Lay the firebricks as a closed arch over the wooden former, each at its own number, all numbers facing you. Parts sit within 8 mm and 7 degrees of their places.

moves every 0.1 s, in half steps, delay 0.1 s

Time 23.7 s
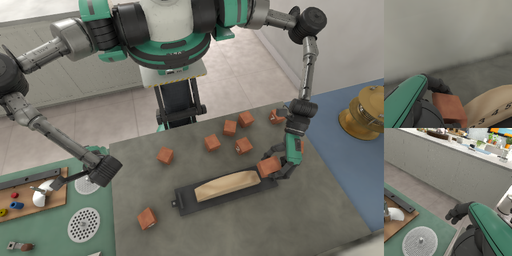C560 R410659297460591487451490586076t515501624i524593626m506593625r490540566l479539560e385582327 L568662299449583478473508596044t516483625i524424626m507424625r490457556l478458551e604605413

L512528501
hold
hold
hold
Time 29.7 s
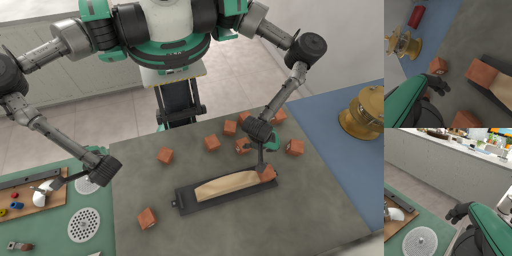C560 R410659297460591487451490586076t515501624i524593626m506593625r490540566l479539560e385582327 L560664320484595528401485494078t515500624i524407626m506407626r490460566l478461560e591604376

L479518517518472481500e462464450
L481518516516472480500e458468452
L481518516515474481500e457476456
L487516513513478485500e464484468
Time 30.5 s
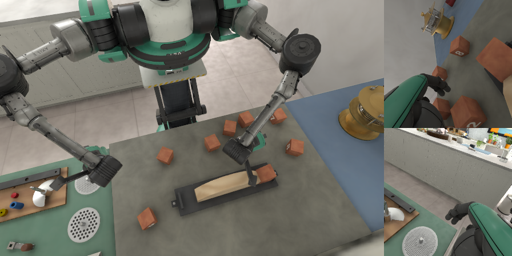C560 R410659297460591488451490586076t515501624i524593626m506593625r490540566l479539560e385582327 L554670326494591541408510463078t515500624i524407626m506407626r490460566l478461560e577595360

hold
hold
hold
L500502500
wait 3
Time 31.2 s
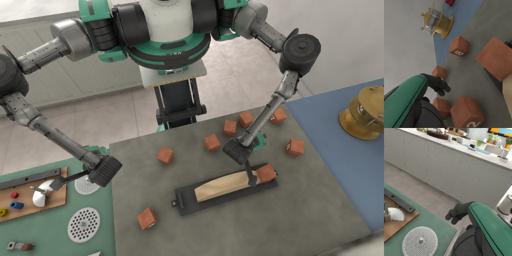C560 R410659297460591488451490586076t515501624i524593626m506593625r490540566l479539560e385582327 L554670326494591542407510464078t515500624i524407626m506407626r490460566l478461560e577595360

L508510503t500495500i500504500m500505500
L513520506500502500500e502498501
L509532508m500505500e495494497
L500538507t500496500i500504500m500505500e487494491
L496548509t500496500m500505500e485502490
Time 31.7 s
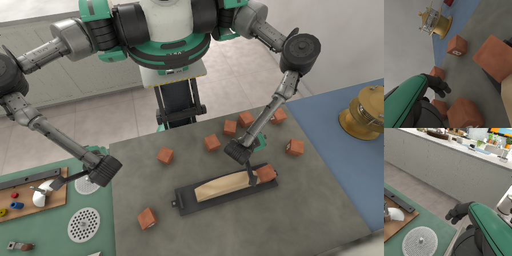C560 R410659297460591487451490586076t515501624i524593626m506593625r490540566l479539560e385582327 L556674327494591542407510464070t515495624i524410626m506412626r490460566l478461560e577595360

L495550511t499496500i500504500m500505500e487514491
L497538508t499496500i500504500m500505500
L498518503t500496500i500504500m500505500
L501508503t500496500i500504500m500505500
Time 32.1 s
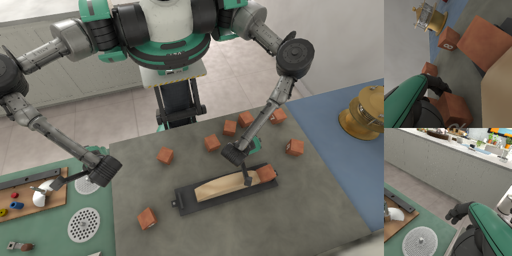C560 R410659297460591488451490586076t515501624i524593626m506593625r490540566l479539560e385582327 L555684329494591542407510464060t515491624i524415626m506418626r490460566l478461560e574597358

Lt500496500i500505500m500506500
Lt500496500m500506500
Lt500496500i500505500m500506500
Lt500501500i500505500m500501500
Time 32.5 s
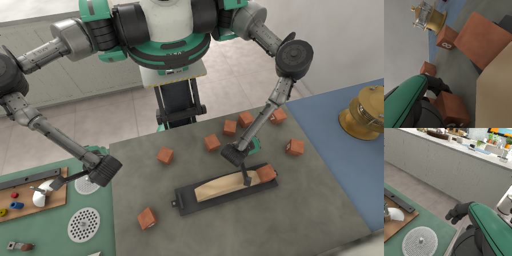C560 R410659297460591487451490586076t515501624i524593626m506593625r490540566l479539560e385582327 L555685329494591542407510464050t515487625i524421626m506424626r490460566l478461560e574598358

Li500506500m500500499
R502500501498502499500 Li500506500
R508500503498510496500 Lt501492499i500503499m500505498
R515502503498520492500 Lt502476496i499509498m500512497r500500498l501500498
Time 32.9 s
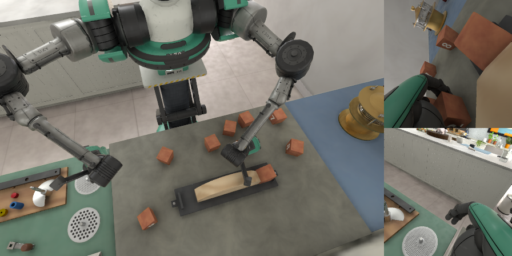C560 R410659297460591487451491587076t515501624i524593626m506593625r490540566l479539560e385582327 L555685329494591542407510464049t515489625i524426626m506424625r490460566l478461560e574598358

R523502506496528488500 Lt503463491i498515496m499517495r500500497
R527502506495534487500 Lt503461489i498517495m499518494l501500497
R529502508496536488500 Li498519495m499520494r500500497
R529502508497536486500 L500496500t503462489r500500497l501500497
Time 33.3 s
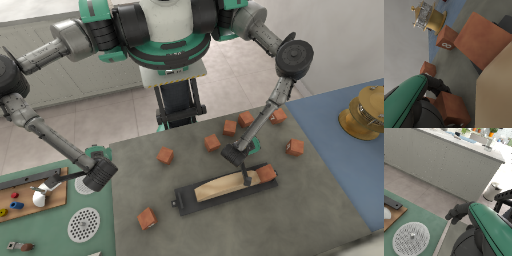C560 R415659299465593492469496595076t515501624i524593626m506593625r490540566l479539560e385584328 L555685329494591542407510464045t515485624i523426625m506426625r490460563l479461558e574598358

R527504506497536486500 L500482500499502502500
R527502506499536487500e495498504 L500468500497506505500r500500497l500500498
R529502508501536488500 L500460500490516510500m500519493l500500498
R529502508500536490500 L501456498487526515500
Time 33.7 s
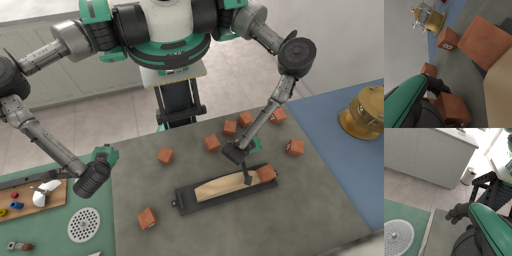C560 R421660300473596499495500600076t515501624i524593626m506593625r490540566l479539560e383585328 L555682329493591541406508466044t516486624i523426625m506427626r491460560l479461555e575595359

R528502509500538490500 L503460495486530517500r499499498l500499498
R528502509501538488500 L506462492483530518500
R527502506502536489500 L507466490483530518500
R527502506503536492500 L508466488483530518500
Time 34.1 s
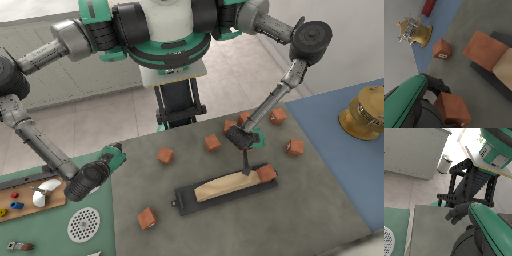C560 R428661302481598506524499597076t515501624i524593626m506593625r490540566l479539560e381586330 L556675328489594532401493486044t516486624i524426625m507427626r490459557l479460552e584588366

R529502508503538492500 L509468487483530515500r500499499l500499499
R529502508503538492500 L511470484481530514500
R529502508505538493500e488502511 L512474482481532514500e528482541
R528504509507538493500e488502511 L511474481481532514500t501462489r500498499l500499499
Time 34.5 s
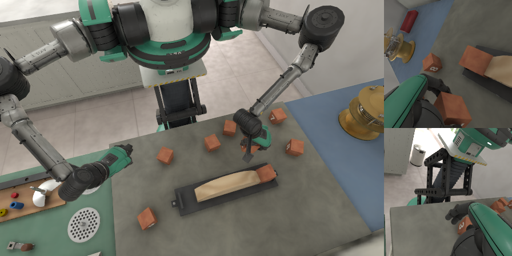C560 R435662304489599512550495587076t515501624i524593626m506593625r490540566l479539560e378588332 L558669324484596522402482511044t516485624i524426625m507427626r490459556l478459552e591583375

R526502508507538493500 L512476479482530512500
R527502506508536496500 L515478479480530511500
R529504508508536496500 L515482479479532510500
R529504508508538496500 L514482476479532510500
